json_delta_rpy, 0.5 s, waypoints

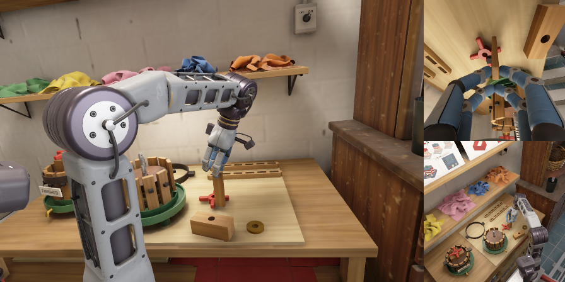R 625 -133 148, 11 37 -92, -96 27 0, 8, tips 18 -10 147, 18 14 146, -18 7 146, -18 -7 146. Base. Camera -54 -240 458, 94 14 -31, 11 -99 -11

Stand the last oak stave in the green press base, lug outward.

{"arm": {"position": {"x": -0.4, "y": 5.1, "z": 17.2}, "rotation": {"roll": -7.5, "pitch": -8.8, "yaw": 24.5}, "grip": 0.00, "thumb": {"thumb_x": 0.0, "thumb_y": 7.9, "thumb_z": -4.0}, "index": {"index_x": 0.0, "index_y": -11.8, "index_z": -4.0}, "middle": {"middle_x": 0.0, "middle_y": -7.7, "middle_z": -3.8}, "ring": {"ring_x": 0.0, "ring_y": 7.7, "ring_z": -3.8}}, "base": {"forward": 0.0, "left": 0.3, "turn_left": 0.0}}
